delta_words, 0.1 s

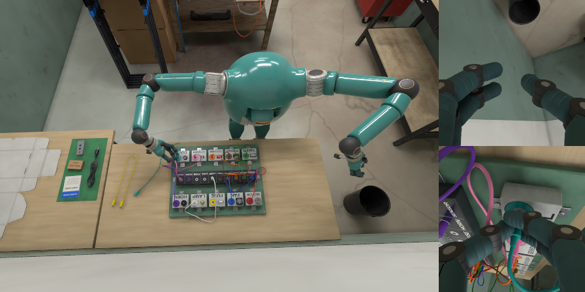R -247 1061 370, 53 84 -13, -8 20 98, 0, tips 0 -6 144, 12 0 144, -12 15 148. L 647 933 265, 62 77 -17, 43 -15 89, 18, tips 0 18 145, 12 -17 146, -12 -18 147. Base. Camera 1951, -1 93 38, 100 1 0

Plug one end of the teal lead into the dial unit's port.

R down 3 tipleft 1t500525484i500484490m500472487 L right 0 open 1t500500500i500500500m500500500 B500500500
